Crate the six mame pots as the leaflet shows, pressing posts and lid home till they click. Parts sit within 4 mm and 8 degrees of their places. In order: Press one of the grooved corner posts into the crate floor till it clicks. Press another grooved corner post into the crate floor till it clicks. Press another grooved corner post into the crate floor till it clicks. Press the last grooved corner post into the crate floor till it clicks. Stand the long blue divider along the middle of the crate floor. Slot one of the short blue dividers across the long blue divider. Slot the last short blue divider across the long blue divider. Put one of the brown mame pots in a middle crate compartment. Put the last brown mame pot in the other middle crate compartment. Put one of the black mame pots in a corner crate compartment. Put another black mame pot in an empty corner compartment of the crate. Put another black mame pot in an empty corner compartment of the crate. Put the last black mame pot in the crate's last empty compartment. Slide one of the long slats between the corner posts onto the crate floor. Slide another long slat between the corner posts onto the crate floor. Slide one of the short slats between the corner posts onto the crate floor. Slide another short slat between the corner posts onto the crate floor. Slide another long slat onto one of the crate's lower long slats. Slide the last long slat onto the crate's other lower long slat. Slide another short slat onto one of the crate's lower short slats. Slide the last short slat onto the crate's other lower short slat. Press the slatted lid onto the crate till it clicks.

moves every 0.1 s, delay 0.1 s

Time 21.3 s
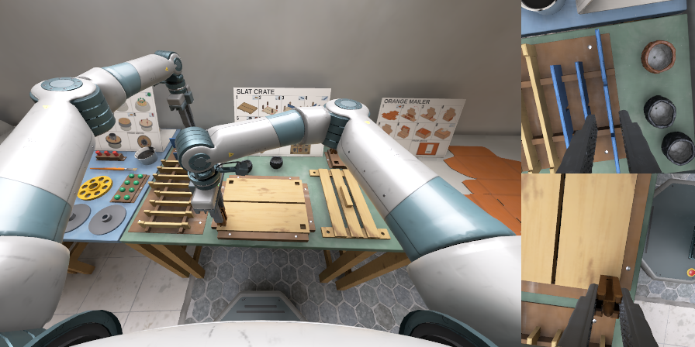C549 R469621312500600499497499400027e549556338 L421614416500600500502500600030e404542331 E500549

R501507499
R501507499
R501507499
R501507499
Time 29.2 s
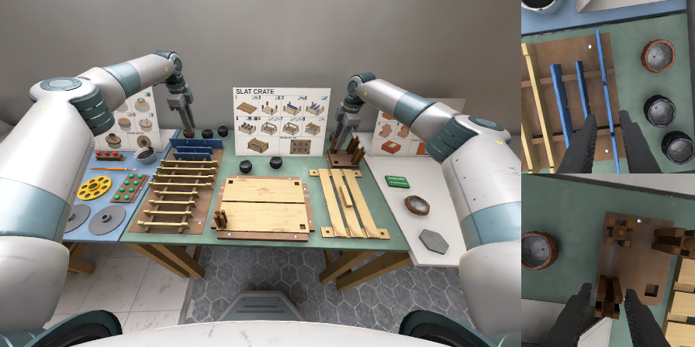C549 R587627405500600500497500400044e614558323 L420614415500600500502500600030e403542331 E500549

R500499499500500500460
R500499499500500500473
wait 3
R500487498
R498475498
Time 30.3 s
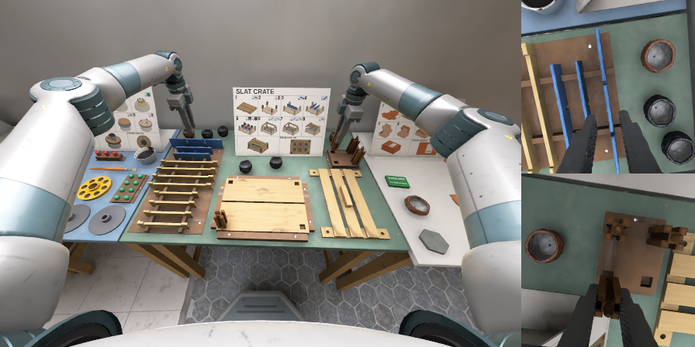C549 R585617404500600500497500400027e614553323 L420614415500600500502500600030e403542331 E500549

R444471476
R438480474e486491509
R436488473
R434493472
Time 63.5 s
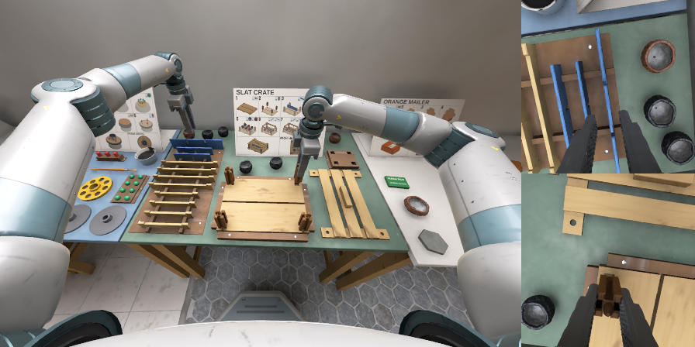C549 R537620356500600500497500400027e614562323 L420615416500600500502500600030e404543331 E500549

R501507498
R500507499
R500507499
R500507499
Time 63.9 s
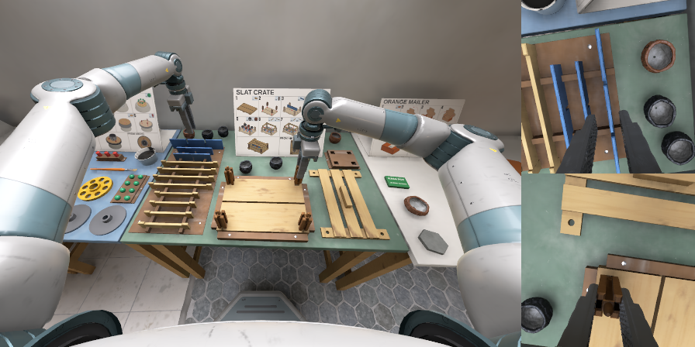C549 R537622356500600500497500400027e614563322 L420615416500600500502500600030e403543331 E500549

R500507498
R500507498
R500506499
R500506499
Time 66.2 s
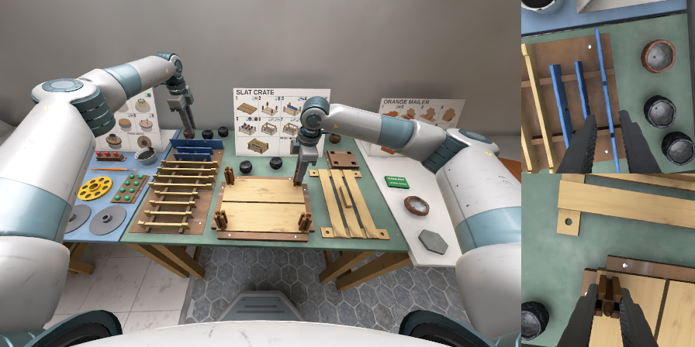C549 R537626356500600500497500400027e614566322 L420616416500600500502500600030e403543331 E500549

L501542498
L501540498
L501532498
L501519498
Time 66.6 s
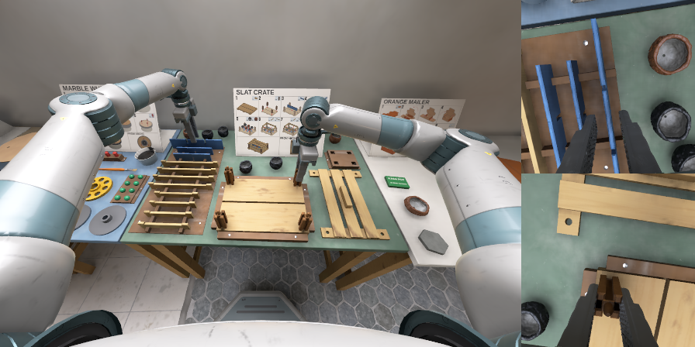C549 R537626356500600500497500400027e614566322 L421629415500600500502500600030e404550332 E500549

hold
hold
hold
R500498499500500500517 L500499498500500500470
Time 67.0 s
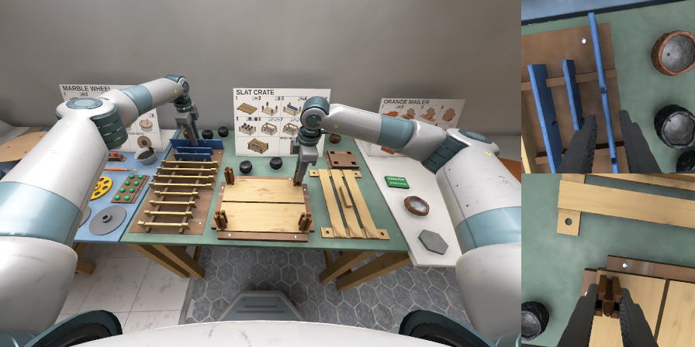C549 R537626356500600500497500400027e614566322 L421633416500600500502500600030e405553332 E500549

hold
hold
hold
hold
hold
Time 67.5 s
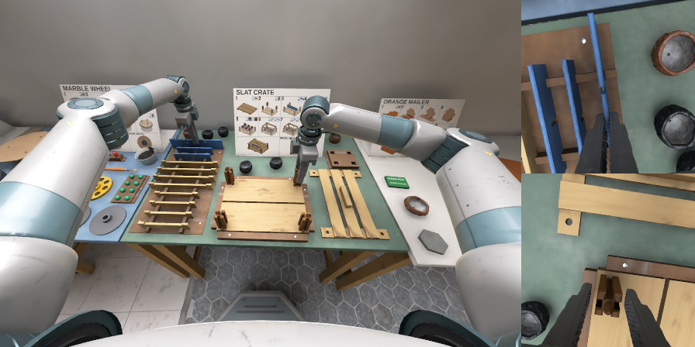C549 R537626356500600500497500400044e614566322 L421633416500600500502500600005e405553332 E500549

R500487498 L500487498
R500473499 L501474497
R502455501501499500500 L504457494
R506444504501497499500 L509446489
R514444514503492499500 L517442481
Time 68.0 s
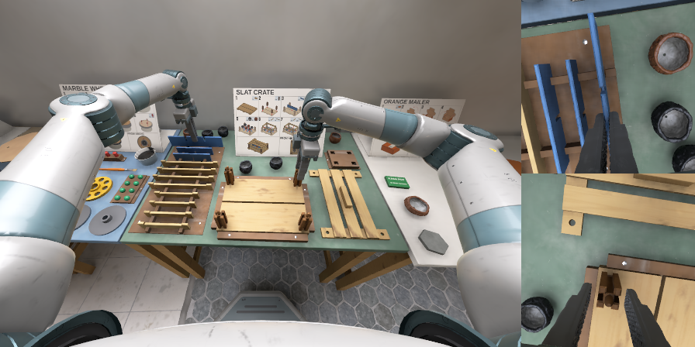C549 R537619356500600500497500400044e614562323 L421627415500600500502500600005e404549331 E500549

R524453525504486498540e508459498 L526444472
R532470534506481497500e513466494 L535452463
R537484540507478497500 L541460457
R538493541507476497500 L545470453
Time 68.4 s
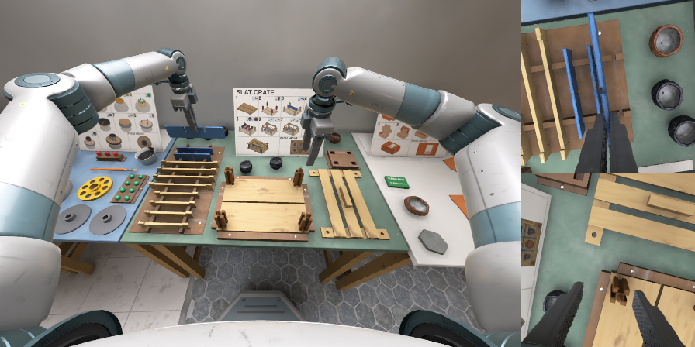C549 R543604363502600505510504401081e617550322 L428609408500600501502499600005e397538328 E500549

R540497543508476496500 L548477450
R539498543508476496500 L549483449e495485495
R539498543509476496500 L550487447e499486497
R538498543508476496500 L551491447
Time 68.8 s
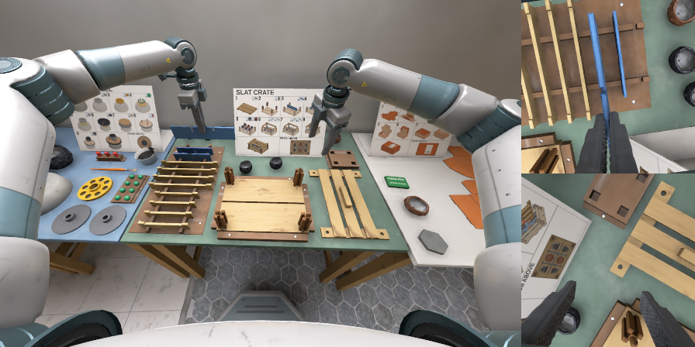C549 R555602377503599513537511408084e622548319 L443601393499600501502499600005e391532325 E500549

R538499543508476496500 L551495447
R538499543508476496500 L552497447
R538499543509476496500 L552499447
R538498543509476496500 L552502447
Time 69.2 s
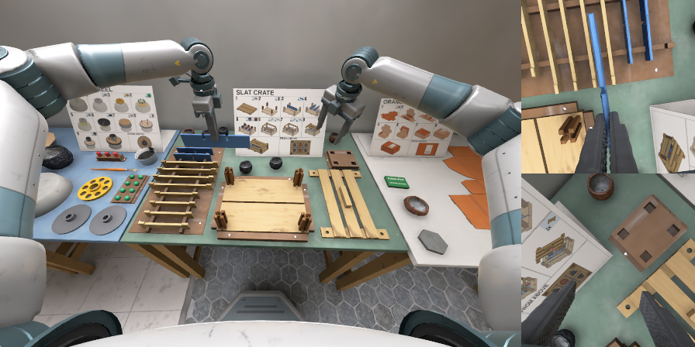C549 R567602392502598521561516422084e625548317 L459599377499600501502499600005e392528325 E500549

R538498542509476497500 L551504447
R537498542509476497500 L550507447e525496510
R536500542508476496500 L550509448
R536505543508476496500 L549513449
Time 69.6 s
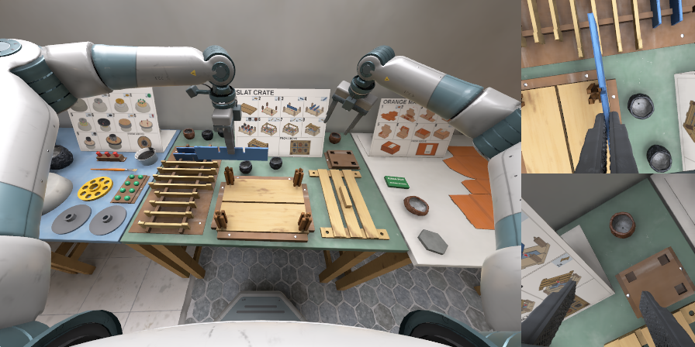C549 R580602406498595530580520443084e628549315 L476600360499600501502499600005e398526327 E500549

R535512542508476496500 L548518450
R533526540508478497500 L545526452
R530539536508480497500 L542534456
R523551528507484497500 L534542464
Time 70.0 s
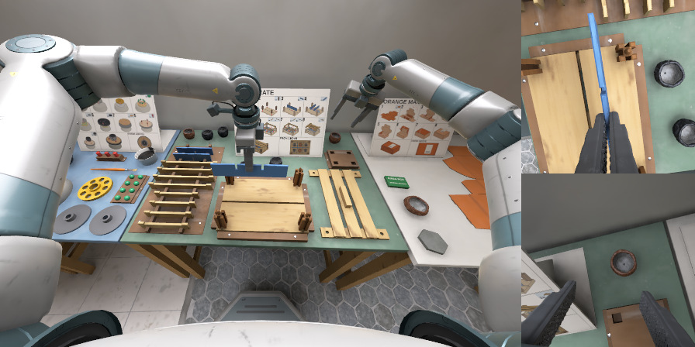C549 R592606420492593536593520468084e626551316 L492606345499600500502500600005e409526331 E500549

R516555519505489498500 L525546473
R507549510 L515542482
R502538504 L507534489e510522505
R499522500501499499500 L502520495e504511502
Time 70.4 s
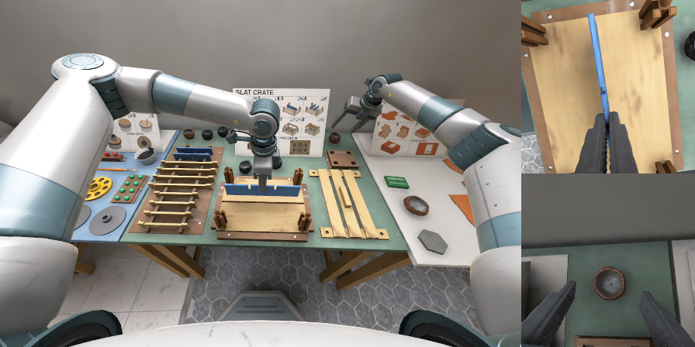C549 R598622428488591539597520484084e623560317 L501620335499600500502500600005e419534335 E500549

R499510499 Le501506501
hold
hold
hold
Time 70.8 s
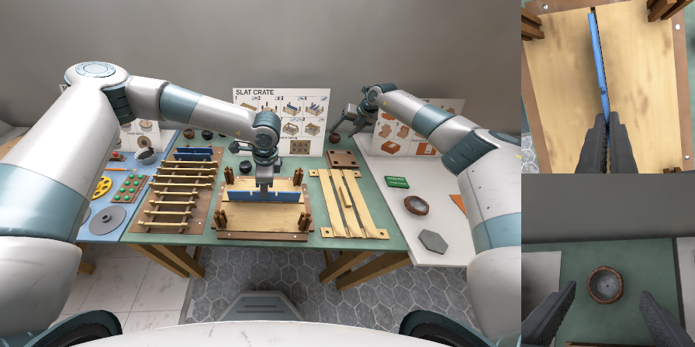C549 R598628428488591540597519485084e622563317 L502625334500600500502500600005e420537336 E500549

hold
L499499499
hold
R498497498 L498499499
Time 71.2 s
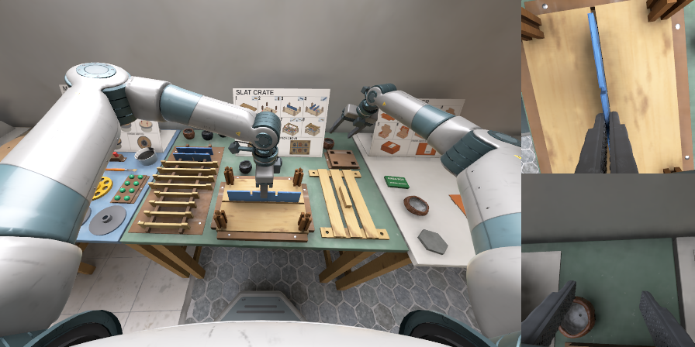C549 R598629428488591540597519485084e622563317 L502625334500600500502500600005e420537336 E500549

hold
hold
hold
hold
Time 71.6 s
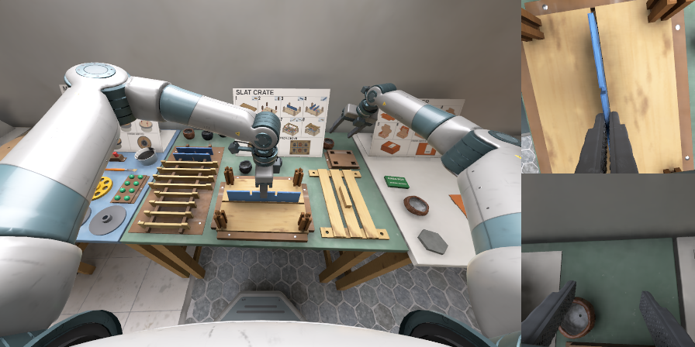C549 R598628428488591540597519485084e623563317 L502625334500600500502500600005e420537336 E500549

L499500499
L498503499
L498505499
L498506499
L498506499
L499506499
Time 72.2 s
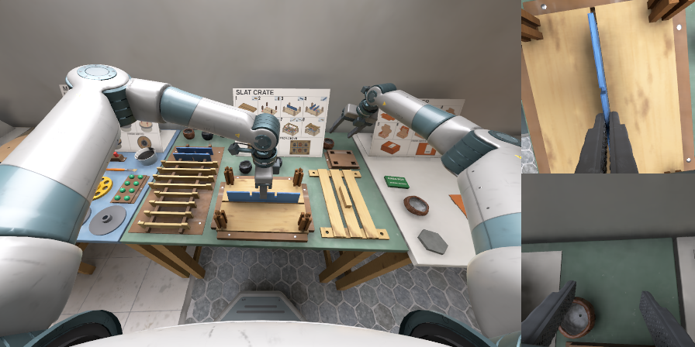C549 R598628428488591540597519485084e623563317 L502627334500600500502500600005e420538336 E500549

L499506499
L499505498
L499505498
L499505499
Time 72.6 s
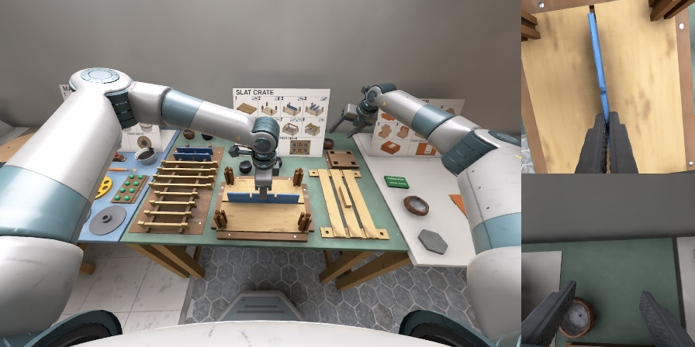C549 R598628428488591540597519485084e623563317 L502629334500600500502500600005e420540336 E500549

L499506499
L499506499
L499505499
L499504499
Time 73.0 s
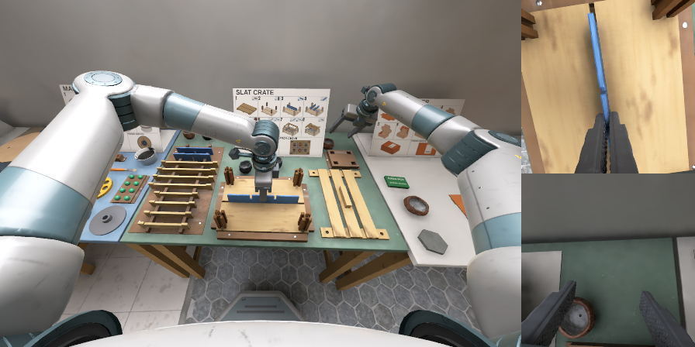C549 R598628428488591540597519485084e623563317 L502631334500600500502500600005e420541336 E500549

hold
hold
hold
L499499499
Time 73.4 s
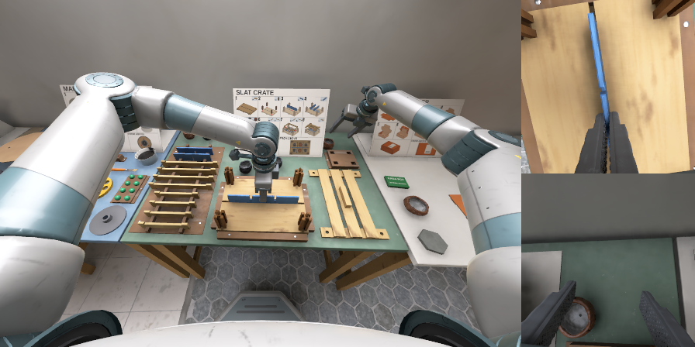C549 R598628428488591540597519485084e622563317 L502632334500600500502500600005e420542336 E500549

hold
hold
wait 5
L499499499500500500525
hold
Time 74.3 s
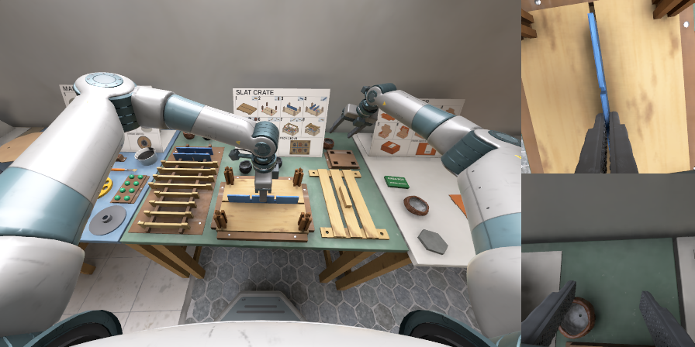C549 R598628428488591540597519485084e622563317 L502632334500600500502500600005e420542336 E500549

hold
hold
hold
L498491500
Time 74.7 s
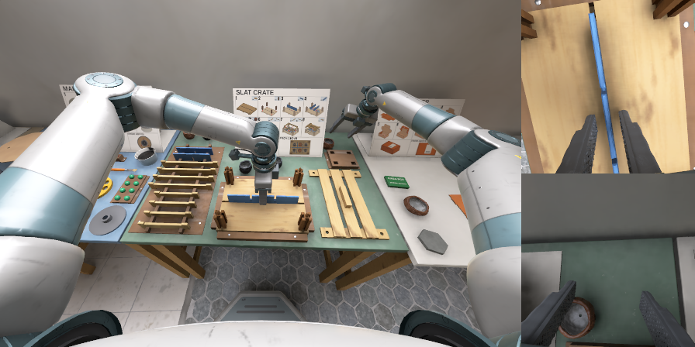C549 R598628428488591540597519485084e623563317 L502632334500600500502500600030e420542336 E500549

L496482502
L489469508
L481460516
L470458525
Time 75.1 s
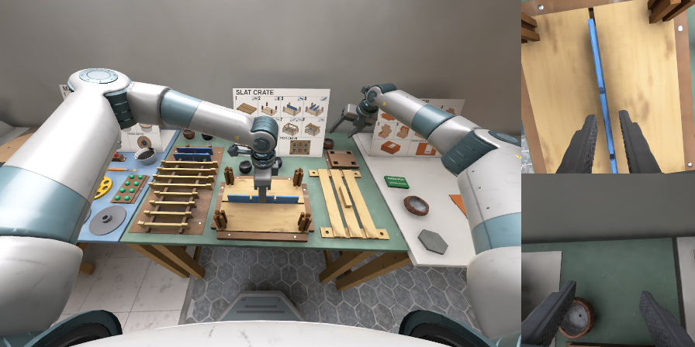C549 R598628428488591540597519485084e622563317 L501627335500600500502500600030e418539335 E500549

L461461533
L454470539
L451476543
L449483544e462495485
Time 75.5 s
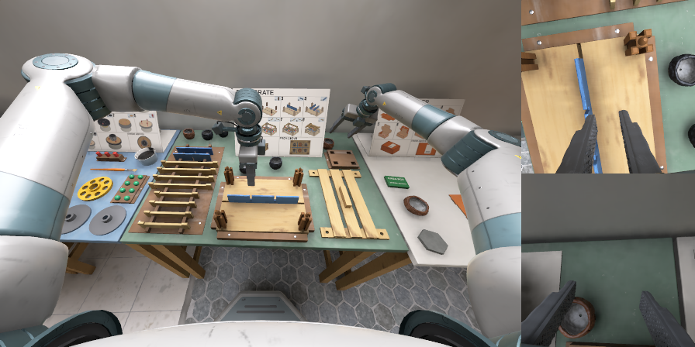C549 R598628428488591540597519485084e623563317 L490615345500600500502500600030e407532332 E500549

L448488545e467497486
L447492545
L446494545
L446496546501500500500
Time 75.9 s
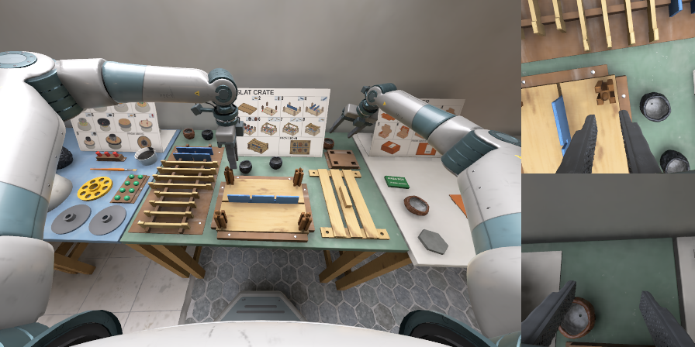C549 R598628428488591540597519485084e623563317 L474610359500600499502501600030e395531327 E500549

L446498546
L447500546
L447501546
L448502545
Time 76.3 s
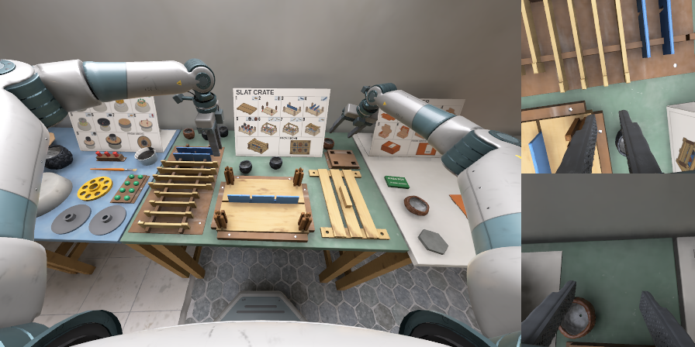C549 R598628428488591540597519485084e623563317 L456609375501600499502501600030e388533323 E500549

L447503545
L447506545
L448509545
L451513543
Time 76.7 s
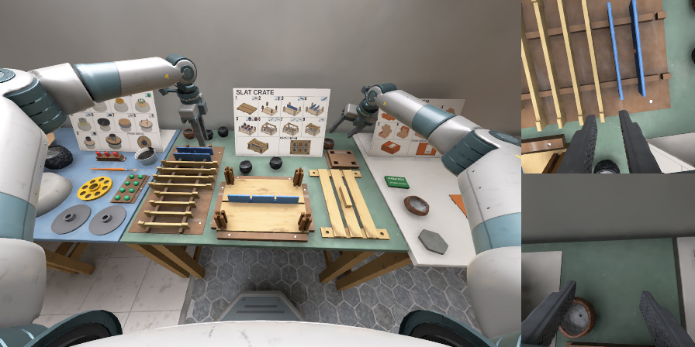C549 R598628428488591540597519485084e623563317 L439610390501600499503501600030e386536323 E500549

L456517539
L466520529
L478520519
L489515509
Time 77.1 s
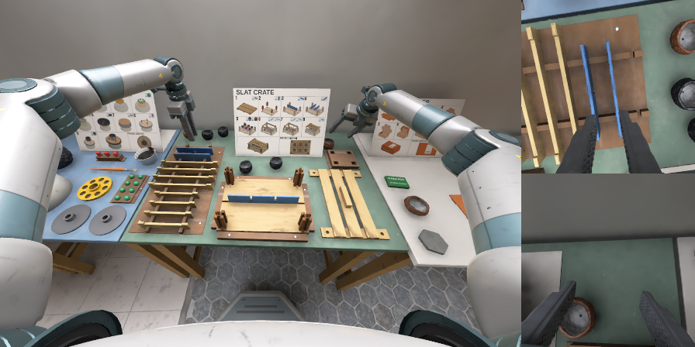C549 R598628428488591540597519485084e623563317 L424615403501600499502501600030e389541325 E500549

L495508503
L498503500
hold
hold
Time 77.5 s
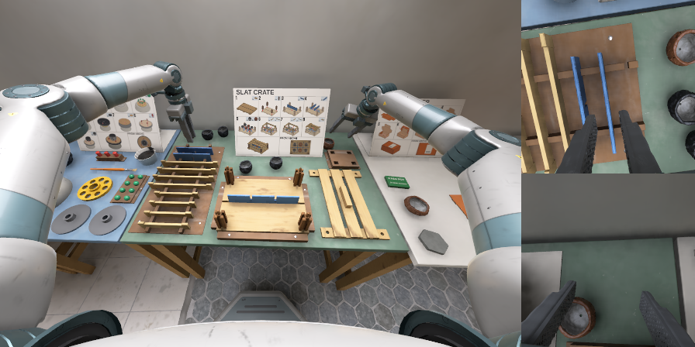C549 R598628428488591540597519485084e623563317 L422619405500600500503500600030e390543326 E500549

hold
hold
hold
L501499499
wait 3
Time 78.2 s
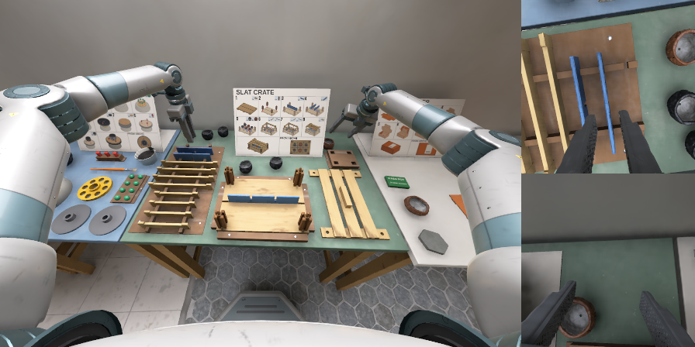C549 R598628428488591540597519485084e623563317 L422620406500600500502500600030e390543326 E500549

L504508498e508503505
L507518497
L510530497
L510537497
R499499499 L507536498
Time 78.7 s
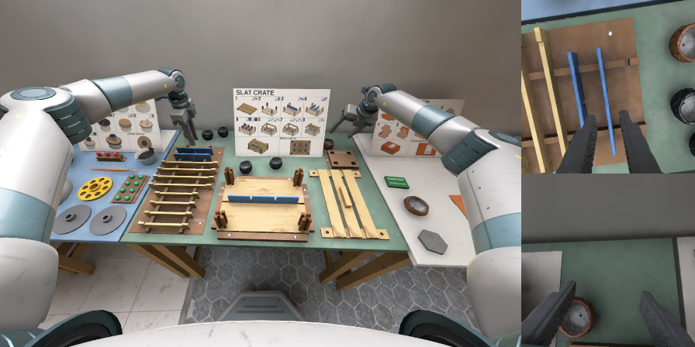C549 R598628428488591540597519485084e623563317 L424625405500600500502500600030e391545326 E500549

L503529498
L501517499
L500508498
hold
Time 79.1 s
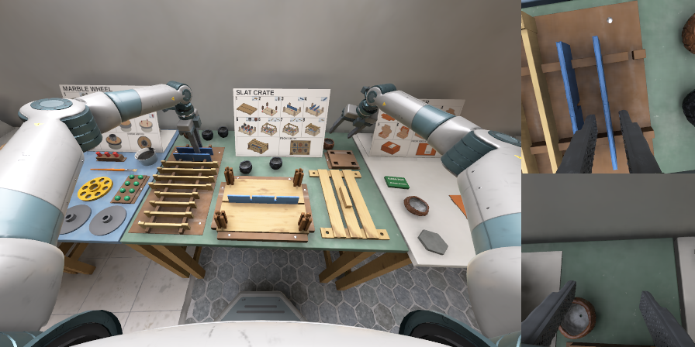C549 R598629428488591540597519485084e623563317 L425635405500600500503500600030e393551327 E500549

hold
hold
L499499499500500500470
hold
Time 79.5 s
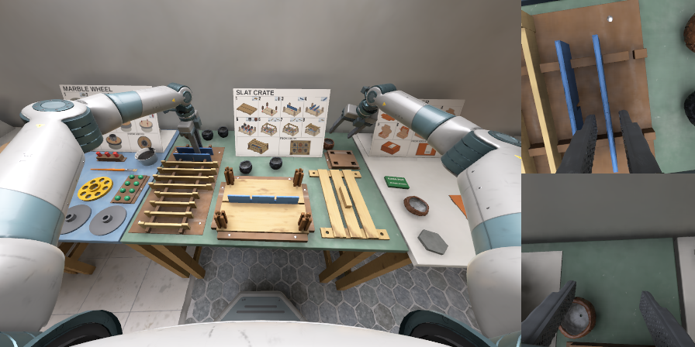C549 R598629428488591540597519485084e623563317 L426636405500600500502500600030e393551327 E500549

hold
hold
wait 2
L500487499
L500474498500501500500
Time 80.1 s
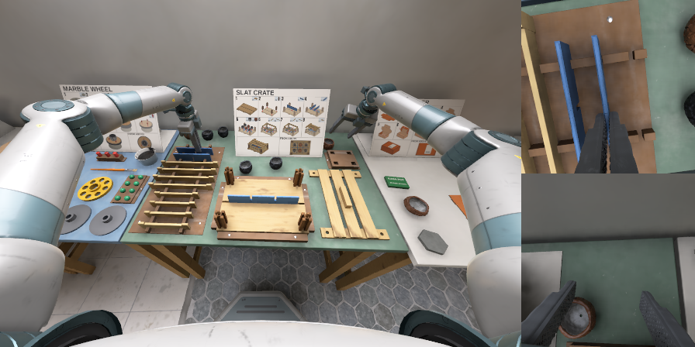C549 R598629428488591540597519485084e623563317 L425636405500600500503500600005e393551327 E500549

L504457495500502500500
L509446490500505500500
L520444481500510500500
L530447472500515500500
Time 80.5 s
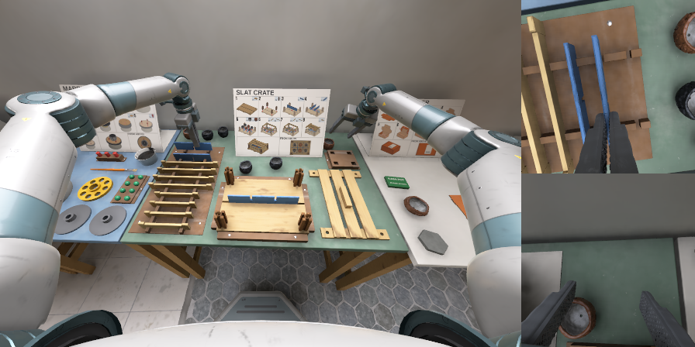C549 R598629428488591540597519485084e623563317 L427625404500600500505500600005e391545326 E500549

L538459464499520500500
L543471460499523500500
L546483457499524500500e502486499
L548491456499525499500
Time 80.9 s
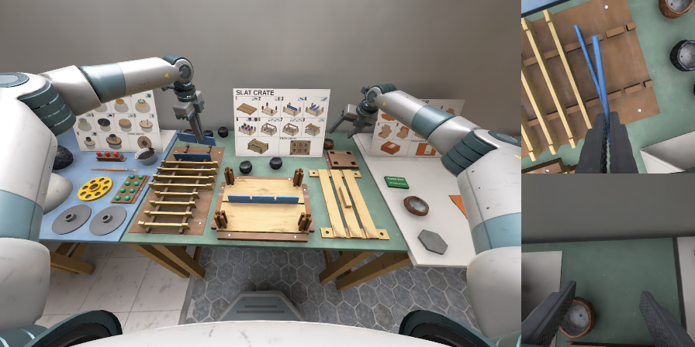C549 R598628428488591540597519485084e623563317 L437611395500600501524499597005e388537324 E500549

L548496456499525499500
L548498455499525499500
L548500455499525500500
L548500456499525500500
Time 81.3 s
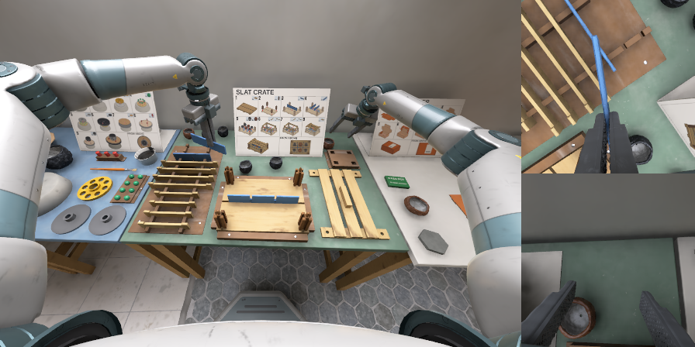C549 R598628428488591540597519485084e623563317 L453608381500600501550499587005e389533324 E500549

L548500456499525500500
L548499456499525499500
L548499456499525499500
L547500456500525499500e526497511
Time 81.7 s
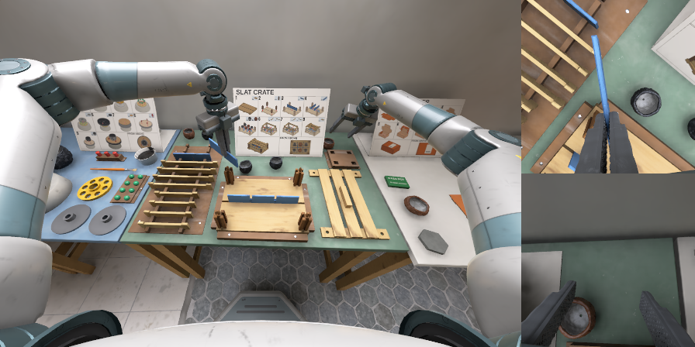C549 R598628428488591540597519485084e623563317 L469608367500600500572500569005e394533326 E500549

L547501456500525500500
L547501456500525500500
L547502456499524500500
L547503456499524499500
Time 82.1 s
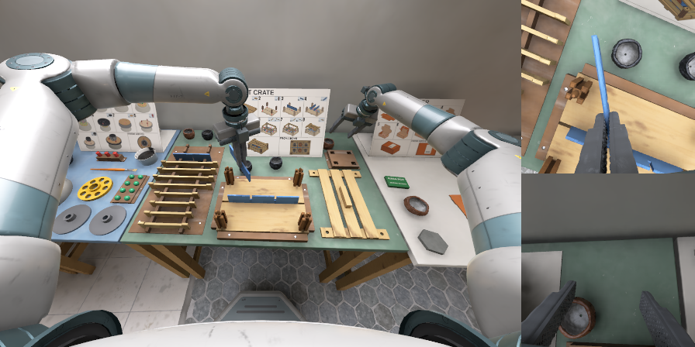C549 R598628428488591540597519485084e623563317 L485609353500600500589500546005e403532330 E500549

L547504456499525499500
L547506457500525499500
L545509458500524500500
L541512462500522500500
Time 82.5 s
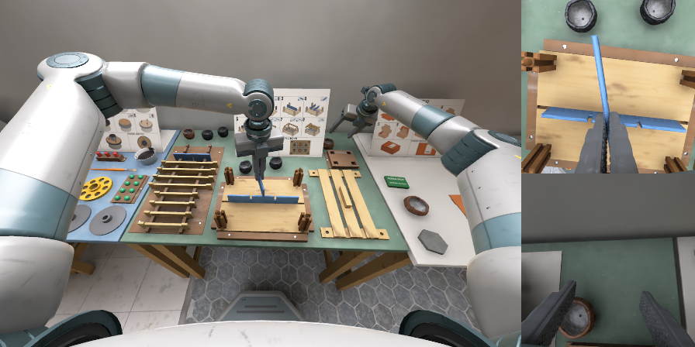C549 R598628428488591540597519485084e623563317 L500610340500600500598500520005e416533334 E500549

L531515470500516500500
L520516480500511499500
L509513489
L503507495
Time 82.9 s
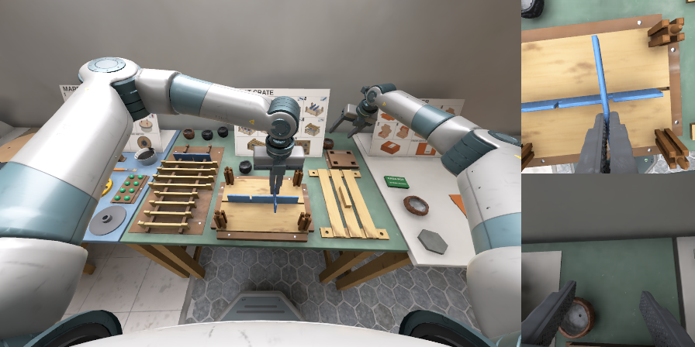C549 R598628428488591540597519485084e622563317 L512615329500600500600500499005e428536337 E500549

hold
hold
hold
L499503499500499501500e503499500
